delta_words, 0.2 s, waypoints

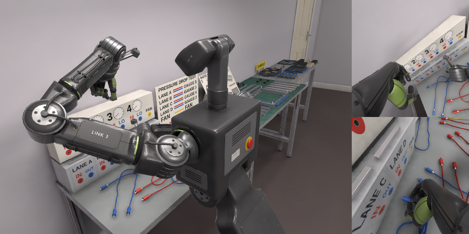R -243 698 1047, -61 79 1, 58 44 69, 2, tips 18 34 106, 18 57 108, 7 44 63, -10 42 56, -22 42 51. L -269 302 836, 0 100 0, 75 0 -67, 4, tips 17 -33 106, 18 -61 108, 6 -44 74, -10 -40 66, -22 -39 60. Base. Camera 738, -3 42 91, 100 6 0

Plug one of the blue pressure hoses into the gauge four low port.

R right 12 up 10 near 24 ccw 10 close 2t502519488i505478484m500500500r500500500l501500500 L right 0 open 1t500500500i500500500m500500500r500500500l500500500 B500500500
